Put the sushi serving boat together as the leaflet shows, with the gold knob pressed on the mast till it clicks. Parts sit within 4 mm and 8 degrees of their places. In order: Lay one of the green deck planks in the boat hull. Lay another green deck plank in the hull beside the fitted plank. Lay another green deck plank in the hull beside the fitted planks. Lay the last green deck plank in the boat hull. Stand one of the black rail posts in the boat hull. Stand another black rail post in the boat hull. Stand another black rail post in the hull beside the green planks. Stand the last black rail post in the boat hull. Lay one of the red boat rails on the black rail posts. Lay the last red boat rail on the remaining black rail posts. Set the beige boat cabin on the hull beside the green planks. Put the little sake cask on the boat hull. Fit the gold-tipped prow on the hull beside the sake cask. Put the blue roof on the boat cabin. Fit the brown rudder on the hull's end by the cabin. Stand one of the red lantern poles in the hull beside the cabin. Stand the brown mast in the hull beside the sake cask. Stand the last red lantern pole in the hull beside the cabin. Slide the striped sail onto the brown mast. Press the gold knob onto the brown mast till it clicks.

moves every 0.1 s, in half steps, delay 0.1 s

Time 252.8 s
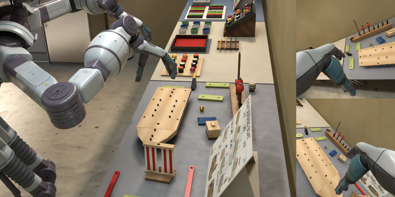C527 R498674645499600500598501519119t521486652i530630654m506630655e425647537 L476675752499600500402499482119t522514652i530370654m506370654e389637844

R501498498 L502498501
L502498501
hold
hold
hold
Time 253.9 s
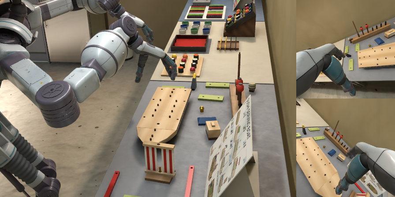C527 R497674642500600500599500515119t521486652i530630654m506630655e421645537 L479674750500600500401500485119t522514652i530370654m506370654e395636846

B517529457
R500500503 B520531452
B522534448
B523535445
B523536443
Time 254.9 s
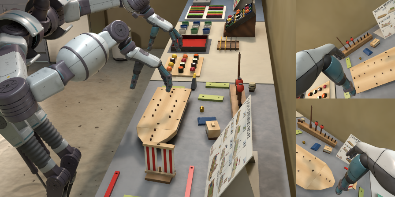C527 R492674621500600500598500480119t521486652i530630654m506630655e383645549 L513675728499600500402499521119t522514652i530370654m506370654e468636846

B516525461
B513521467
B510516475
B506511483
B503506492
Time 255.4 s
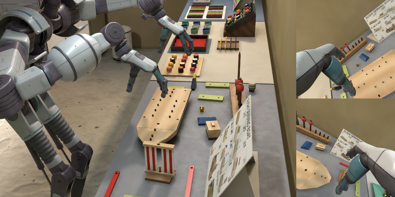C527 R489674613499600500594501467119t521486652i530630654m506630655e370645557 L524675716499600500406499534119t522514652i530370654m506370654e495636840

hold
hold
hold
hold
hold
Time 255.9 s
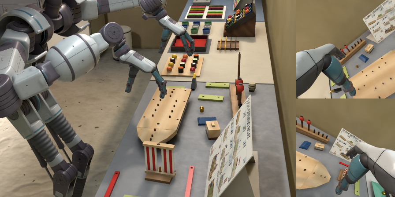C527 R488674612500600500594501465119t521486652i530630654m506630655e369645558 L524674715499600500406499535119t522514652i530370654m506370654e497636839

hold
Li499500500m500503500
Li497500500m500524497
Li494500500m501558479
Li493500499m502566450
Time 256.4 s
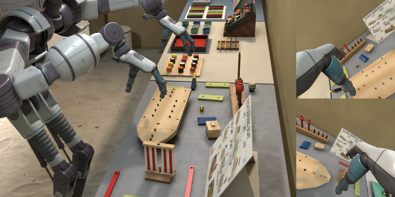C527 R488674612499600500594501465119t521486652i530630654m506630655e369645558 L524675715499600500406499535118t522514652i529370654m506379654e497636839

Lm502544446
Lm502515464
Lm501503487
Lm500501496
Lt500499500i500501500
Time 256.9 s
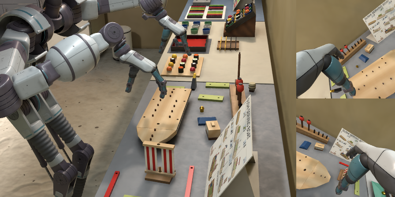C527 R488674612499600500594501465119t521486652i530630654m506630655e369645558 L524675715499600500406499535083t522514652i522374654m509445594e497636839

L500500507500504500500t500496501i500505500m500500499
L500500520500508500500t500493501i500506500
L500500537500514500500t500491501i500506499
L498500550500520500500t500490500i500506498
L499500566500528500500t499490500i499507499
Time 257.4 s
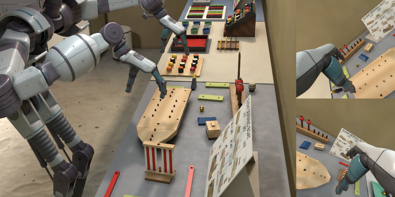C527 R488674612499600500594501465119t521486652i530630654m506630655e369645558 L525675719499600500409499541070t522506653i522384655m508446593e494636844

L498500578499532502500t499490500i499508500
L499504586499536502500t500490500i500510496
L498512588499538502500t500491498i501511490
L499522586499538502500t501490492i501506492
L500532582499536502500t502489486i501503492
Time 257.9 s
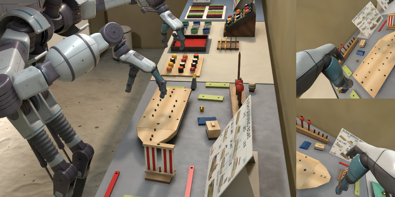C527 R488674612500600500594500465119t521486652i530630654m506630655e369645558 L524676738500600501424499565046t521490653i522400650m508446593e475636865

L500544574499536502500t500497495i501502494
L499554569500536500500t500500497
L500564562500538500500t499499496i500500499
L500570554499538502500t501497495i500500499
L501574546499536502500
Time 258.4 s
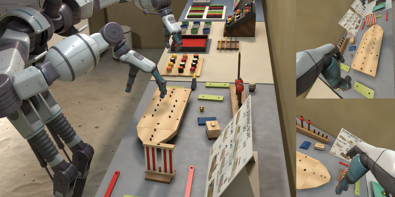C527 R488674612500600500594500465119t521486652i530630654m506630655e369645558 L523687757500600500450500587036t522481642i523404640m508446593e457636879

L500580537500536500500
L499584529500538500500
L500584524502538501500
L500584520502538501500
L499586514500538500500e526514484
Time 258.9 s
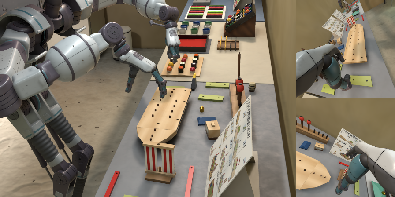C527 R488674612500600500594500465119t521486652i530630654m506630655e369645558 L523708766500600500482500598033t523479639i523404639m508446593e454638880

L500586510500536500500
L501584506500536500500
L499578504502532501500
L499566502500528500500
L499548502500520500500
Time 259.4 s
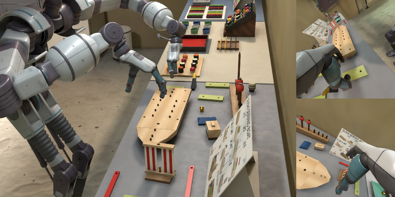C527 R488674612500600500594500465119t521486652i530630654m506630655e369646558 L523730769499600500514500599033t523479639i523404639m508446593e462644875

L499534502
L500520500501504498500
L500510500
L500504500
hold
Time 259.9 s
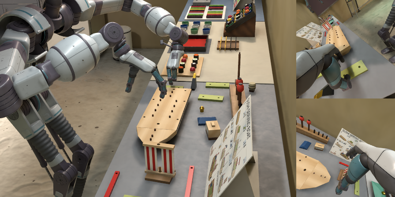C527 R488674612500600500594500465119t521486652i530630654m506630655e369646558 L523738769500600500524500597033t523479639i523404639m508446593e465647873

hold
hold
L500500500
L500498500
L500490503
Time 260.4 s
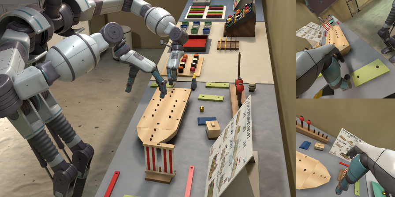C527 R488674612499600500594501465119t521486652i530630654m506630655e369646558 L523738769500600500524500597033t523479639i523404639m508446593e465647873

L500484510500502500500
L497486525
L495494534
L497504528
L499512514
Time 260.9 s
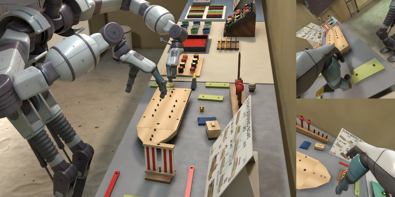C527 R488674612500600500594501465119t521486652i530630654m506630655e369646558 L523736773500600500524500597033t523479639i523404639m508446593e462645875

L500514503
L500510500
L500504500500502500500
hold
L500500500
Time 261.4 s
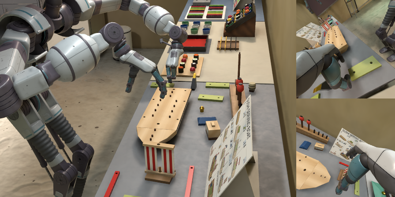C527 R488674612499600500594501465119t521486652i530630654m506630655e369646558 L522738775500600500525500597033t523479639i523404639m508446593e461645875

hold
hold
L498492503
L493482510
L483484520
L473494527
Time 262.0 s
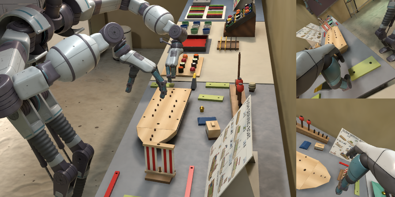C527 R488674612499600500594501465119t521486652i530630654m506630655e369646558 L522736776500600500525500597033t523479639i523404639m508446593e460645876

L478506523
L490512510
L499514502
L500510500
L500504500
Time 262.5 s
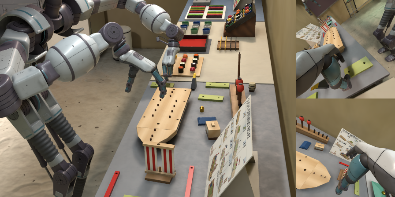C527 R488674612500600500594500465119t521486652i530630654m506630655e369646558 L518737780500600499525500597033t523479639i523404639m508446593e456643879

hold
hold
hold
L497492500
L492486501
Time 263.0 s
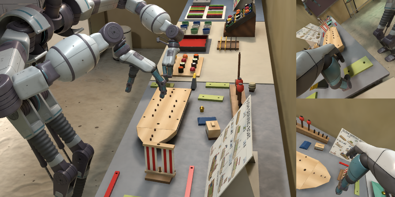C527 R488674612500600500594500465119t521486652i530630654m506630655e369646558 L518738780500600499525500597033t523479639i523404639m508446593e456643879

L478486506
L469494509
L475506507
L489514502
L500514500
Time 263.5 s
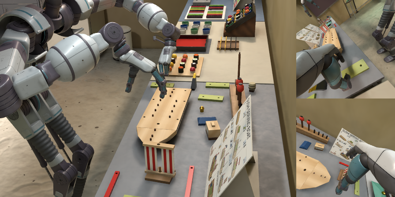C527 R488674612500600500594500465119t521486652i530630654m506630655e369646558 L513736782500600500525500597033t523479639i523404639m508446593e452641881

L503508500
L500502500
hold
L499500502
hold
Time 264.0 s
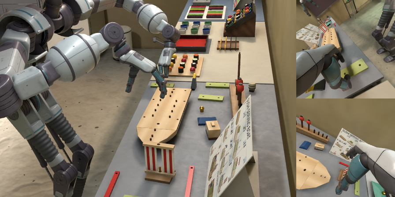C527 R488674612499600500594501465119t521486652i530630654m506630655e369646558 L513738782500600500525500597033t523479639i523404639m508446593e453642881

hold
hold
L494492501
L488484503
L488492503
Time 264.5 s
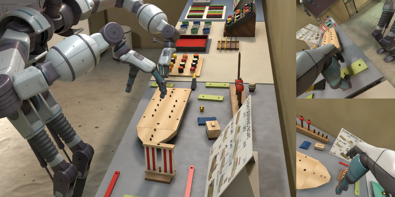C527 R488674612499600500594501465119t521486652i530630654m506630655e369646558 L512737782500600500525500597033t523479639i523404639m508446593e452641881

L490506503
L494512501
L497508500
hold
L497502500
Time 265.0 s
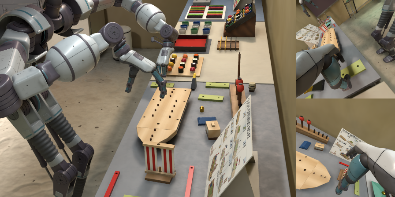C527 R488674612499600500594501465119t521486652i530630654m506630655e369646558 L510738782500600500525500597033t523479639i523404639m508446593e451641882

hold
hold
hold
L500508497
L498516496
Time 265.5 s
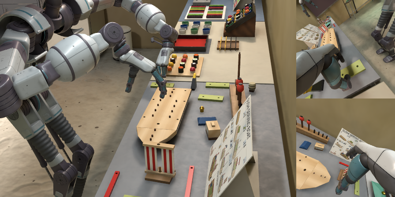C527 R488674612500600500594501465119t521486652i530630654m506630655e369646558 L510738782500600500525500597033t523479639i523404639m508446593e451641882

L497526498
L498532499
L500536500
L500536500
L500530500
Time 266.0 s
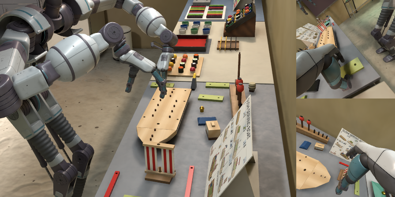C527 R488674612500600500594501465119t521486652i530630654m506630655e369646558 L509746782500600500525500597033t523479639i523404639m508446593e453643881

L500522500
hold
hold
L498504499
Lt500501500
Lt501499497i501502497
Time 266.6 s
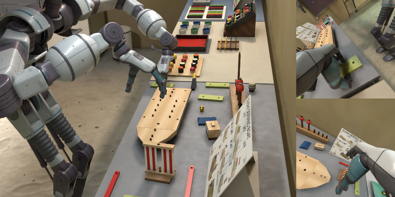C527 R488674612500600500594500465119t521486652i530630654m506630655e369646558 L509749782500600500525500597033t523479638i523405639m508446593e454644880

L500510500t501495495i501505496
L500512500i501505497
L500508500i501504499
Lt500501502i500501500
Lt500497502i501505500m500500497
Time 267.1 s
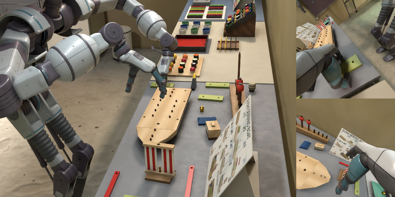C527 R488674612500600500594501465119t521486652i530630654m506630655e369646558 L509750782500600499525501597027t524475634i525408635m508446593e454645879

Lt500492500i501508498m500501496
Li501509498m500500496
Lt501490496i501510497m500500496
Lm500500496
Lm500500496
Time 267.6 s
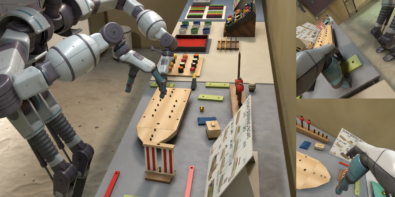C527 R488674612500600500594501465119t521486652i530630654m506630655e369646558 L509750782500600500525500597026t524474634i525410635m509446587e454645880

Lt501491497m500500496
L500490503
L500474500m500500496
L501452496
L501438488503500500500
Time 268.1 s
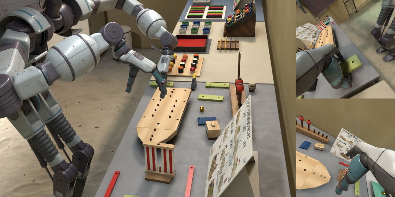C527 R488674612499600500594501465119t521486652i530630654m506630655e369646558 L509747782500600499525501597026t524474633i525410635m509446581e454644880

L502424474m500499498
L502418457e511486495
L504424436503500500500
L507434416
L506452403
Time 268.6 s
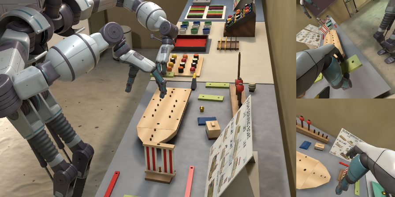C527 R488674612500600500594501465119t521486652i530630654m506630655e369646558 L510728771501600501525498597026t524474633i525410635m509445579e454641880

L507470399502502501500
L508478394503502500500
L505488395
L505494395e573520434
L506498393501500498500e574518430
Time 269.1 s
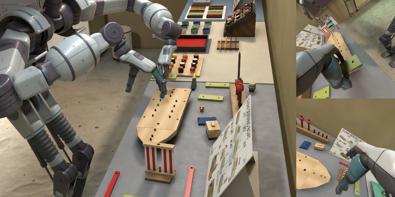C527 R488674612499600500594501465119t521486652i530630654m506630655e369646558 L512722745501600504526496596026t524474633i525410635m509445579e472647867

L506502393e571522423
L505508395e567524418
L507510396501500498500e563520417
L505516402e559520416
L504524416501502498500
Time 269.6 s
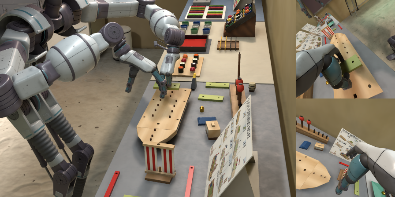C527 R488674612499600500594501465119t521486652i530630654m506630655e369645558 L514724717501600506526494596026t524474633i525410635m509445579e490652847

L503530438
L500528466
L499526487
L498516499
L500510500
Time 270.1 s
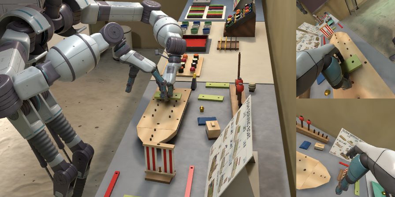C527 R488674612499600500594501465119t521486652i530630654m506630655e369646558 L514730706501600507527493596026t524474633i525410635m509445579e498657834

hold
L500504500
hold
hold
hold
L500502500
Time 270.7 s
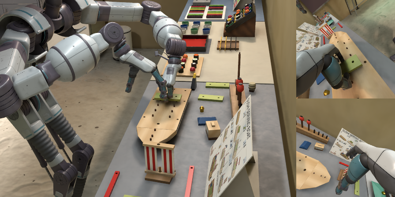C527 R488674612499600500594501465119t521486652i530630654m506630655e369646558 L514731706502600506527494596026t524474633i525410635m509445579e498658834

L500506500497500500500
L500510500494500501500
L502512501
L500512500
L501512498
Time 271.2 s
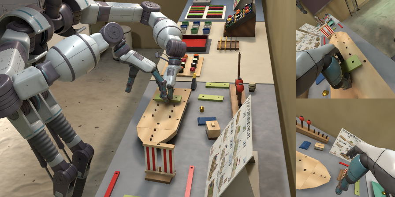C527 R488674612499600500594501465119t521486652i530630654m506630655e369646558 L514733706501600504527496596026t524474633i525410635m509445579e497659835

L500512500
L500512500
L500510500
L500500500
hold
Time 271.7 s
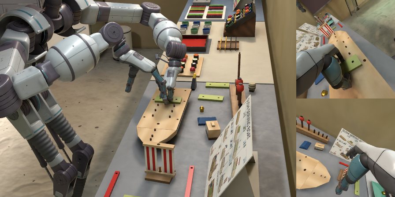C527 R488674612500600500594500465119t521486652i530630654m506630655e369646558 L514735706502600504527495596026t524474633i525410635m509445579e497660834

hold
hold
hold
hold
L499500502t500495499i501506498
L499498502t500499500i500501500
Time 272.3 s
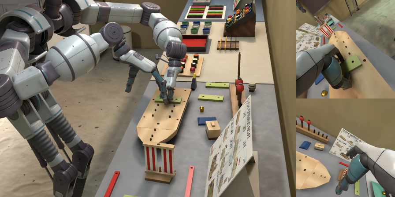C527 R488674612500600500594501465119t521486652i530630654m506630655e369646558 L514735706501600504527496596026t524474633i525410635m509445579e497660835

Lt500501500i500499500
hold
Lt500501500
Lt500502500i500499500
Lt499504504i499497505
Lt498504505i498496506
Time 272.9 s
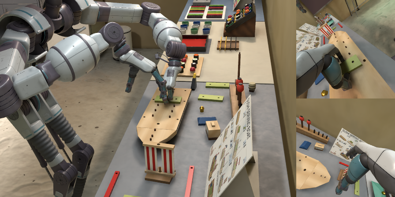C527 R488674612500600500594501465119t521486652i530630654m506630655e369646558 L514735706501600504527496596030t524477634i524407636m509445579e497660835

Lt498504505i499498504
hold
L501506498t498503502i499497501
L500502500i499496501
L502498501t498503501
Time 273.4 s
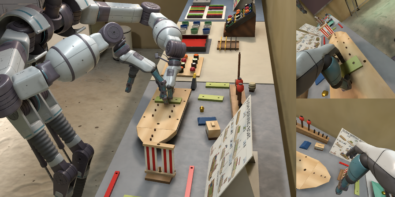C527 R488674612500600500594501465119t521486652i530630654m506630655e369646558 L514734706501600504527496596033t522479639i524406640m509445579e497660835

L502498501
L502494501t501502499
L500490500t502501499
L500476500t502499499i500501499m500500502
L502456501t501498499i500502499m500501507
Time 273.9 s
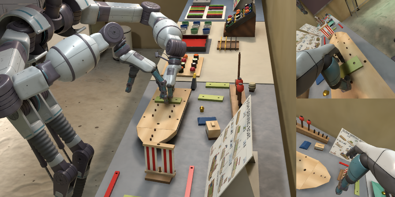C527 R488674612500600500594501465119t521486652i530630654m506630655e369646558 L514732706501600504527496596037t522482639i523403641m509445579e497659835

L519442509m500500507
L547448524m500500508
L573464539499500502500m500500507e497478515
L589476545m500500506
L592486547499502502500
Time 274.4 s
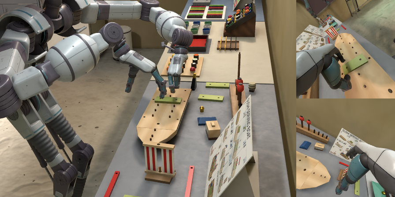C527 R488674612500600500594500465119t521486652i530630654m506630655e369646558 L525720712501600503527497596034t523480638i523404640m509446590e496655838

L592494547
L593500548499502502500
L595502547e505498489
L592510547498502499500e508500486
L591516544e511504481
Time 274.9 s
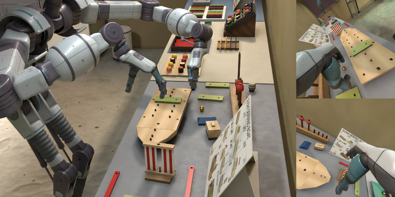C527 R488674612500600500594500465119t521486652i530630654m506630655e369646558 L549719724500600501529499596034t523480638i523404640m509445592e496655837

L586532545500502500500e512514477
L579542541
L564554532
L539562521501500498500
L520556510
